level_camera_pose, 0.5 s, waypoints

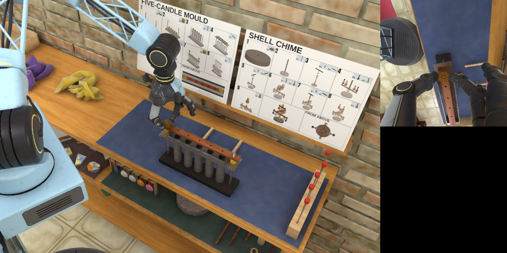R -66 873 926, 1 100 0, 70 -1 71, 22, tips 0 -24 175, 30 96 176, 0 22 177, -30 94 176. Camera 1078, 1 70 72, 100 -1 0
R483718482501600500570499571022t500500500i500500500m500500500r500500500

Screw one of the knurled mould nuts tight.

R484719481501600500584499554008t500511496m500483494
